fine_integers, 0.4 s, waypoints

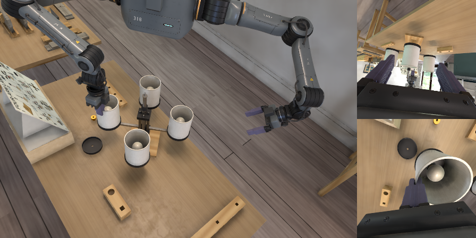R 403 -148 272, 0 1 -100, -98 18 0, 3. L 312 499 310, 7 -78 -62, 100 9 0, 94. Base. Camera 1064 212 1145, -63 -2 -77, -18 98 12
40329,-14777,27202,-20113,24102,95,274,31229,49874,30968,15967,17436,-7719,9381,0,0,0

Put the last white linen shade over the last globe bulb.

40254,-14817,26991,-20120,24098,110,2373,31228,49876,30973,15968,17436,-7719,9400,1,0,0
